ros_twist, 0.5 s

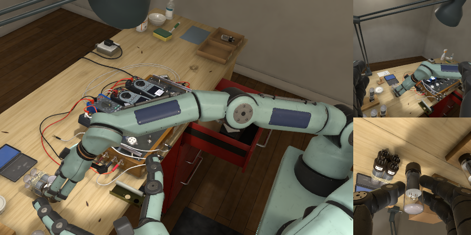R 753 317 144, 46 23 -86, -43 90 1, 20, tips 0 -22 176, 15 21 178, -15 22 178. L 460 515 546, 77 -62 -13, -58 -77 24, 152, tips 0 92 177, 15 -91 178, -15 -91 178. Camera 257 818 1017, 24 -72 -65, -89 -43 14

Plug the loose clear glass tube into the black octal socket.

right_twist: {linear: {x: -0.024, y: -0.103, z: 0.160}, angular: {x: -0.01, y: 0.01, z: -0.02}}
right_gripper: {position: 0.006}
right_thumb: {thumb_x: 0.000, thumb_y: 0.000, thumb_z: 0.000}
right_index: {index_x: 0.000, index_y: 0.000, index_z: 0.000}
right_middle: {middle_x: 0.000, middle_y: 0.000, middle_z: 0.000}
left_twist: {linear: {x: 0.000, y: 0.000, z: 0.000}, angular: {x: 0.00, y: 0.00, z: 0.00}}
left_gripper: {position: 0.152}
left_thumb: {thumb_x: 0.000, thumb_y: 0.000, thumb_z: 0.000}
left_index: {index_x: 0.000, index_y: 0.000, index_z: 0.000}
left_middle: {middle_x: 0.000, middle_y: 0.000, middle_z: 0.000}
